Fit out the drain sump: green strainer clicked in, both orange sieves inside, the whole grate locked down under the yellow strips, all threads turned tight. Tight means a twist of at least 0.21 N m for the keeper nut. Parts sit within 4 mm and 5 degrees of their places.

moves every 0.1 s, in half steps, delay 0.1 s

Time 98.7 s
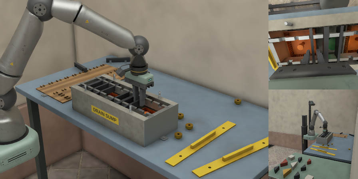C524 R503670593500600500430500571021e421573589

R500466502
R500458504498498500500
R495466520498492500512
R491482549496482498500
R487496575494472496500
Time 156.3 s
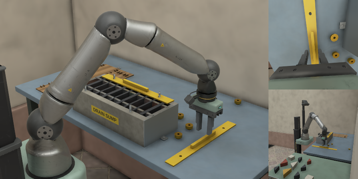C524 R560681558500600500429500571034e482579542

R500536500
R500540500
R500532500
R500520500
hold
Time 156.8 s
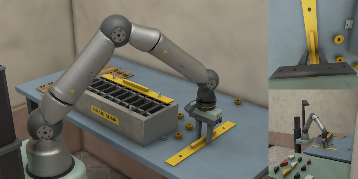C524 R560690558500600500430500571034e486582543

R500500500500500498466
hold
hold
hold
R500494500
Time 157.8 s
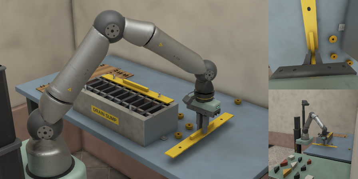C524 R558679559501600500426500567011e481579542

R437418522500468500500
R431420524500466502500
R430424527500466502500
R426430529500464502500
R420442529500460500500
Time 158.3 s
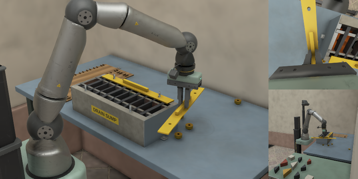C524 R540657566500600500409500541011e461567539

R414462532500456500500
R410480534500454502500
R410492536500454502500
R408498534500454500500
R408500534500454500500
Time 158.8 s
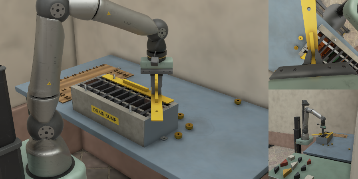C524 R516650575500600500400500499011e441562537

R406498534500454500500
R408498534500454502500
R408498534500454502500
R410498534500454500500
R410498534500456500500
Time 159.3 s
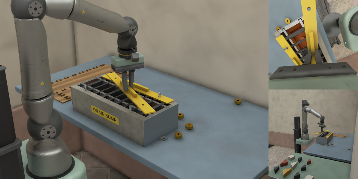C524 R490650585500600500410500456011e424560533

R414498532500458500500
R431504524500466502500
R455512517500478502500
R479516509500488500500
R492516503
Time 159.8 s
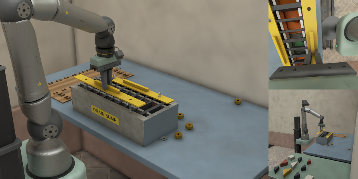C524 R472652591500600500428500431011e415561529

R500512500
R502504500
hold
hold
hold
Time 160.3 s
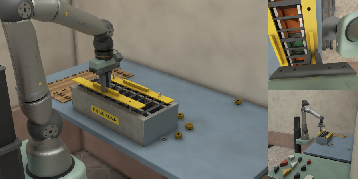C524 R472654591500600500429500430011e416561529

R502506500
R504512500500500502500
R500514498
R496510498
R496506502
R500502506
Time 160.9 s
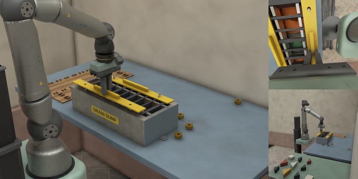C524 R472657591499600500429500430011e417561530

R504500504
R506500502
R506500498
R506500496
R500498498
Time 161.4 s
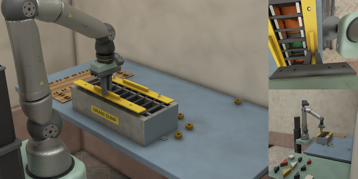C524 R472658591499600499429499430011e418561530

R498500498
R498508500
R500516502
R502524502
R500526500
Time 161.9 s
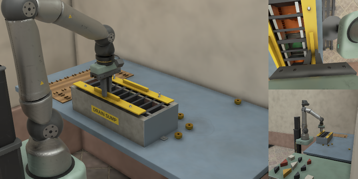C524 R472660591499600500429499430011e419561531

R500518500
hold
hold
R500504500500500500517
hold
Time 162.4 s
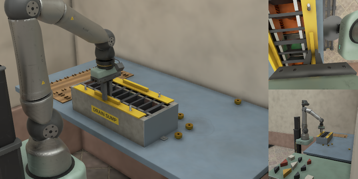C524 R472663591500600500429500430011e421560532

hold
hold
R500492500
R500480500
R504466500
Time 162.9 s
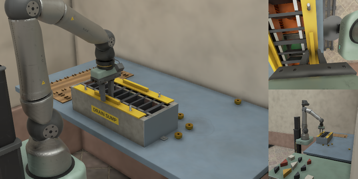C524 R472663591500600500429500430028e420560532

R510454497
R527460488502496502519
R555478478504492506500
R578494473505492508500
R590500468506490508500
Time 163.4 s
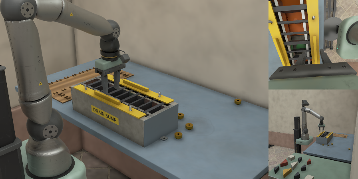C524 R479654589498600502431500428047e419561530

R594500464506490508500
R596500464506490508500
R596500466506490508500
R594500466506490508500
R594502466506488508500
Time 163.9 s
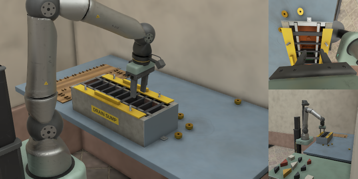C524 R504654580489599508438499422047e437561536

R594506464506488508500e585520507
R590520466506490508500
R584538467506492508500
R573560475504492506500
R557580480502494504500
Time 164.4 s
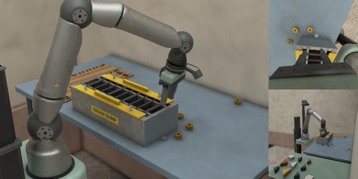C524 R529658570480597512446500416047e461567539

R537586486502496502500
R516584493
R504564498
R500538500
R500516500
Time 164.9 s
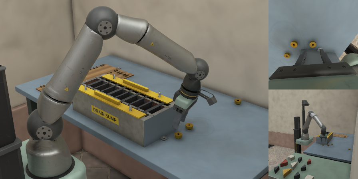C524 R538679567477597513449500414047e477575540

hold
hold
R500500500
hold
R500504500
R498510500
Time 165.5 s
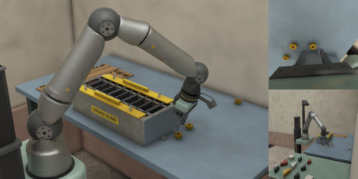C524 R538681567478597513449500414047e477576540

R496522500
R498538500
R500542500
R500532500
R500520500
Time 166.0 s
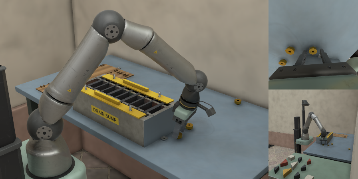C524 R538689567478597513449500414047e481578540

hold
R500502500
R500500500500500500460
R500500500500500500460
R500500500500500500460
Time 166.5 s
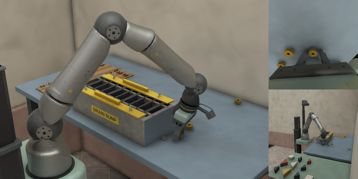C524 R538691567478597513449500414029e482579540

R500500500500500500490
R500498500500500500490
R500488500500500500490
R500472500
R500442500
R498414500
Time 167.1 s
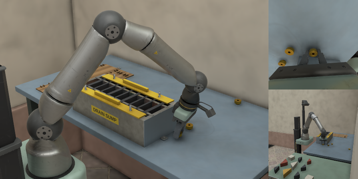C524 R538688567478597513449500414029e480578540

R494400500500498500500
R486400501500496502500
R466408502500488502500
R442418502500480500500
R420438503500472500500
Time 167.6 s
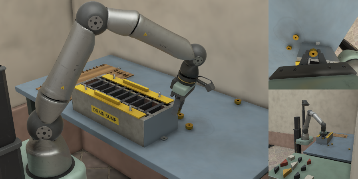C524 R534663567477597512453500412029e467570538

R408458504500468500500
R402480504500466502500
R398492503498464502500
R404498502498466502500
R412500504500470500500
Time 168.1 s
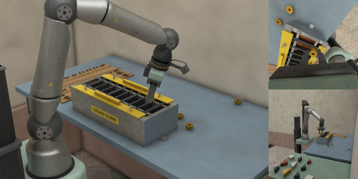C524 R509653568475597505481500402029e445563536

R438504502500478500500
R464506500500488502500
R486508501500494502500
hold
R500502500
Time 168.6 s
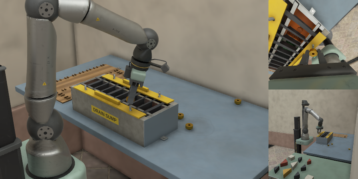C524 R494654568474597500499500400029e434561535

hold
hold
hold
R500508500
R500514500
R500514498
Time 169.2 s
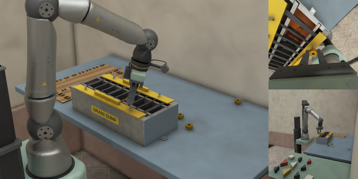C524 R494655568474597500499500400029e434561535

R500512496502502498500
R500508500
R498502504500500500500
R500500506
R504500504
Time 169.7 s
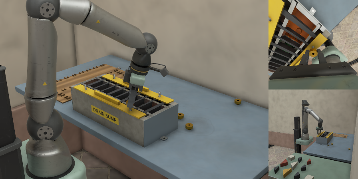C524 R494658568475597501499500400029e435561535

R504500500
R504502498
R502508498
R500514500
R500518502
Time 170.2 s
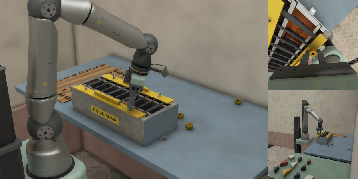C524 R494659568474597501499500400029e436561535

R500518502
R500510500
hold
hold
R500504502500500500511
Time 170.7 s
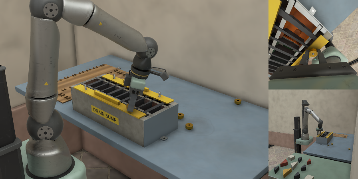C524 R494662568474597500499500400028e437561535

hold
R500502500
hold
R500500500500500498500
R500500500499500492500
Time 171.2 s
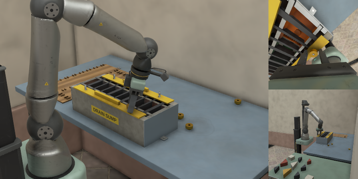C524 R494662568474597500499500400039e438561535

R500500500501500484500
R502500500500500472500
R502500500500500468500
R500500500498500474500
R500500500499500484500
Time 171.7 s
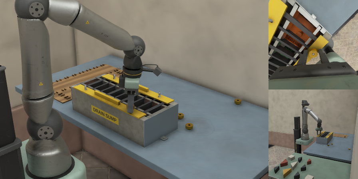C524 R494662568495600500499500400039e427560533

R500500500
hold
hold
R500500500500500500460
hold
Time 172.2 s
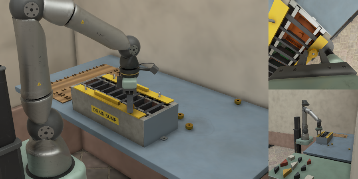C524 R495662568500600500499500400037e424561533

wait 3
R500502500
hold
hold
R500502500500518500500
R500502500500540500500
R500502500500570500500
R500502500500598500500
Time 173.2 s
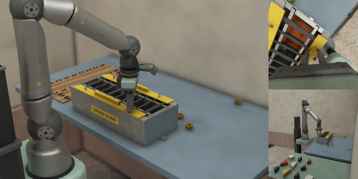C524 R495662568500600500485500401028e424560533

R500502500500610500500
R500502500500614500500
R500502500500614500500
R500502500500614500500
R500502500500612500500
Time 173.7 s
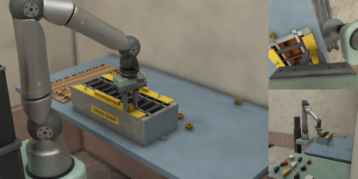C524 R495662568500600500408500460028e423561533

R500502500500612500500
R500502500500614500500
R500502500500614500500
R500502500500614500500
R500502500500612500500
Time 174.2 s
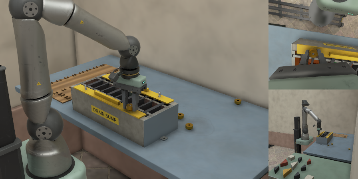C524 R495663568500600500421500561028e423561534

R500502500500612500500
R500502500500614500500e497500510
R500502500500614500500
R500502500500614500500
R500500500500612500500
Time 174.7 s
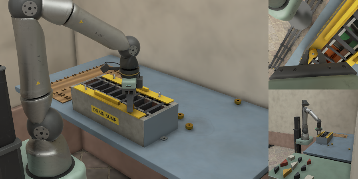C524 R495663568500600500516500599028e422561536

R500500500500612500500
R500500500500612500500
R500500500500614500500
R500500502500614500500
R500500502500614500500
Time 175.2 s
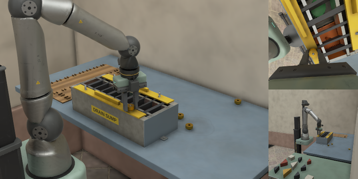C524 R495663568500600500594500533028e422561537

R500500502500612500500e495500512
R500500500500612500500
R500500500500610500500
R500500502500602500500
R500500502500574500500
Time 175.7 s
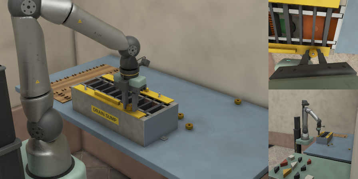C524 R495663568500600500575500434028e421561539

R500500502500544500500e489504521
R500498500500530500500e479508543
R500500500500526500500e476510558
R500500500500522500500e479510553
R500500500500516500500e484508539
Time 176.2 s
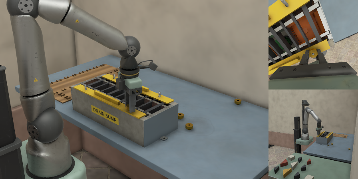C524 R495663568500600500537500407028e417562547

R500500500500510500510
R500500500500504500508
hold
R500500500
R500500500500490500500e497502508
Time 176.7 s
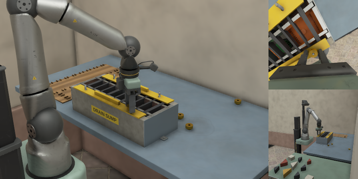C524 R495663568500600500529500404038e415563552

R500500500500474500500e498502504
R500500500500448500500
R500500500500418500500
R500500500500398500500
R500500500500390500500
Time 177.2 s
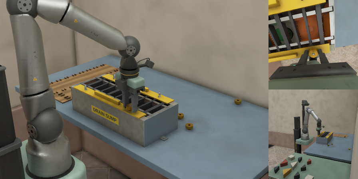C524 R495663568500600500571500429036e416563549

R500500500500390500500
R500500500500390500500
R500500500500390500500
R500500500500390500500e505498490
R500500500500390500500
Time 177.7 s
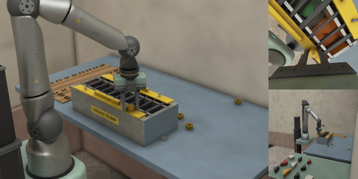C524 R495663568500600500596500526036e419561542

R500500500500390500500
R500500500500388500500
R500500500500388500500
R500500500500390500500
R500500500498390500500
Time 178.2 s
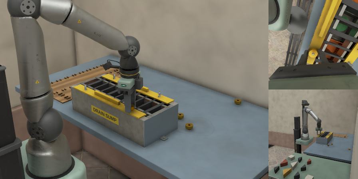C524 R495663568500600501525499597036e420561539

R500500500498390500500
R500500500500390500500e502500500
R500500500500388500500
R500500500500388500500
R500500500500390500500
